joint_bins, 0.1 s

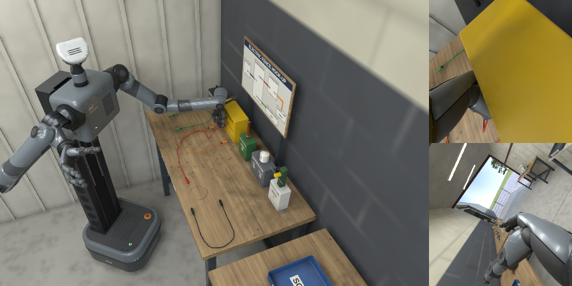R joints -27 64 69 138 -142 68 -35, 441 -464 1460, 99 6 14, 8 -98 -16, 96, tips 17 -13 122, 29 106 123, 6 107 125, -18 107 121. L joints 31 21 19 63 5 -104 120, 573 485 927, 36 -35 -87, 65 -58 50, 7, tips 15 -35 123, 25 -59 125, 6 -60 125, -14 -44 55. Torso joints 782. Base. Camera 1094 -1032 2246, -26 69 -68, 94 35 -1

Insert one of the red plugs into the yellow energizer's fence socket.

128 128 128 128 128 128 128 255 128 128 128 128 128 128 128 128 128 128 128 128 128 128 127 129 127 128 128 0 128 129 128 128 128 128 128 127 128 128 128 129 128 128 128 128
